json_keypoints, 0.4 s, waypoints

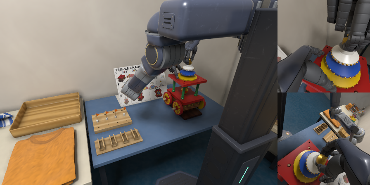R 414 -170 320, 0 -1 -100, -28 96 -1, 23, tips 15 29 124, 24 68 125, 6 66 125, -10 41 58, -21 40 52. L 454 -134 225, -43 -48 -76, -67 74 -8, 96, tips 18 10 123, 24 -104 125, 6 -106 125, -10 -40 66, -22 -39 60. Base. Camera -343 458 625, 82 -30 -49, -35 -94 -2
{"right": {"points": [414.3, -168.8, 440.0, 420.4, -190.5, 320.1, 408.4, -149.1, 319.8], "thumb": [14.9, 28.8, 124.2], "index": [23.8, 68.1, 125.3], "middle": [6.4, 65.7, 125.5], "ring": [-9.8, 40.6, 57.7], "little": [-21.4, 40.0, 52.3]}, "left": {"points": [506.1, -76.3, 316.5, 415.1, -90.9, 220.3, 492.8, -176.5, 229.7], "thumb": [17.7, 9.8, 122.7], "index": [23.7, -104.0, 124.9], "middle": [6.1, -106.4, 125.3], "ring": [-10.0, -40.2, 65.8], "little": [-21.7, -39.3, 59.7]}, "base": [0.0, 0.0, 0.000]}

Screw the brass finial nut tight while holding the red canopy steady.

{"right": {"points": [413.7, -170.4, 439.5, 407.0, -183.1, 319.6, 420.6, -158.8, 319.5], "thumb": [16.9, 44.3, 119.1], "index": [22.8, 61.6, 123.3], "middle": [5.5, 57.6, 122.4], "ring": [-9.7, 42.2, 56.0], "little": [-21.6, 41.5, 50.8]}, "left": {"points": [505.4, -77.8, 309.8, 417.1, -94.9, 214.6, 487.4, -172.7, 221.3], "thumb": [13.3, 7.7, 122.9], "index": [23.8, -105.5, 123.5], "middle": [2.5, -101.7, 126.3], "ring": [-10.0, -40.2, 65.5], "little": [-21.6, -38.7, 59.9]}, "base": [0.1, 0.1, 0.001]}
